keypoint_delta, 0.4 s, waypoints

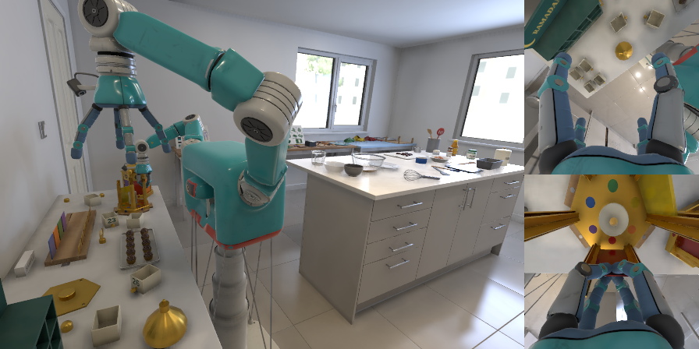R -610 458 1333, 1 100 0, 30 0 95, 2, tips 0 -9 122, 9 0 122, 0 7 122, -6 0 122. L -246 93 471, 0 100 0, -55 0 83, 126, tips 0 73 123, 73 0 123, 0 -73 123, -73 0 123. Base. Camera 577, 1 27 96, 100 -4 0

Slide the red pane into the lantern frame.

R500512501502500504499500496t499512493i482500489m498479484r522500485 L500500500 B500500500
